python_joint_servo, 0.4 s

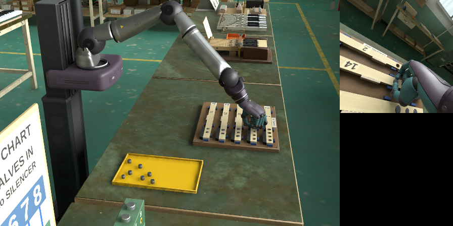R joints -7 70 -28 66 63 18 -39, 750 -85 847, 0 0 -100, 98 -20 0, 3, tips 18 33 106, 19 58 108, 6 44 66, -10 41 59, -22 41 54. Torso joints 739. Base. Camera 697 -1620 1621, -17 89 -42, 98 18 0
arm.servo_j([-0.123, 1.226, -0.482, 1.146, 1.095, 0.308, -0.685])
arm.gripper.move(0.003)
arm.move_thumb(0.018, 0.033, 0.106)
arm.move_index(0.019, 0.058, 0.108)
arm.move_middle(0.006, 0.044, 0.066)
arm.move_ring(-0.010, 0.041, 0.059)
arm.move_little(-0.022, 0.041, 0.054)
torso.move(0.739)
base.move(0.000, 0.000, 0.000)

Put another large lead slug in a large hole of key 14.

arm.gripper.move(0.007)
arm.move_thumb(0.018, 0.029, 0.107)
arm.move_index(0.018, 0.061, 0.108)
arm.move_middle(0.006, 0.044, 0.067)
arm.move_little(-0.021, 0.041, 0.054)
